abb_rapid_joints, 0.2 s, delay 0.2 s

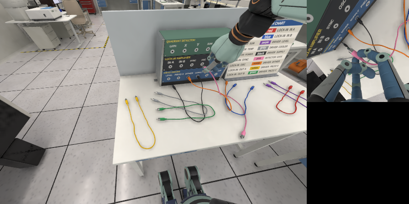R joints 21 -13 94 16 65 143, 457 -94 1038, 41 3 -91, -88 -23 -40, 18, tips 0 29 108, 11 1 143, -10 -1 142. Torso joints 36. Base. Head -9 49. Camera 96 198 1276, 65 -10 -75, -15 -99 0
MoveAbsJ [20.8,-13.4,93.7,15.6,64.7,143.1], vmax, fine, tool0;
g_MoveTo 17.8;
Set_thumb [0.0,29.1,108.1];
Set_index [11.2,0.7,143.4];
Set_middle [-10.3,-0.6,142.4];
Set_torso [36.4];
Set_base [0.0,0.0,0.0];
Set_head [-8.6,48.8];

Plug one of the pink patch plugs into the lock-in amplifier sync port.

MoveAbsJ [14.0,-9.7,97.5,13.2,48.2,161.0], vmax, fine, tool0;
g_MoveTo 2.8;
Set_thumb [0.0,29.3,108.7];
Set_index [-5.8,-1.2,133.7];
Set_middle [5.6,-1.1,134.0];
Set_base [0.0,-0.2,0.0];
Set_head [-8.8,48.8];
